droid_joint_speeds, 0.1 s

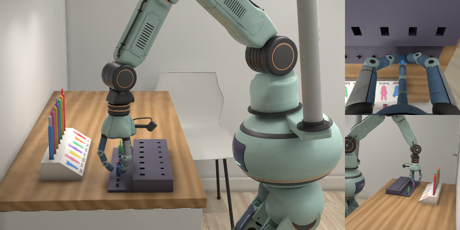R joints -21 36 107 -6 30 -32, 431 179 37, 1 0 -100, 52 86 1, 24, tips 0 -19 147, 17 10 147, -17 10 146. Torso joints 276. Base. Camera 414 1594 558, -9 -96 -26, -100 9 2

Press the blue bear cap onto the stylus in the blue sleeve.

[0.00, 0.03, 0.01, -0.01, -0.04, 0.01, 0.90, 0.000, 0.011, 0.000, -0.020, -0.011, 0.000, 0.000, 0.000, 0.000, 0.000, 0.000, 0.000, 0.00]
